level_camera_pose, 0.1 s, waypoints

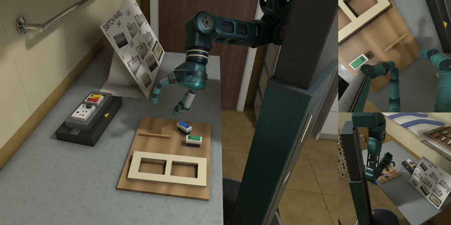R 28 474 670, -35 93 -4, -29 -7 95, 37, tips 0 -9 152, 54 31 152, -8 5 152. Base. Camera 572, 1 59 81, 100 -2 0
R507619417465593496471493595037t500500500i500500500m500500500 B500500500

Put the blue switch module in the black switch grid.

R519622413491599493525509596036t500501499m500500499
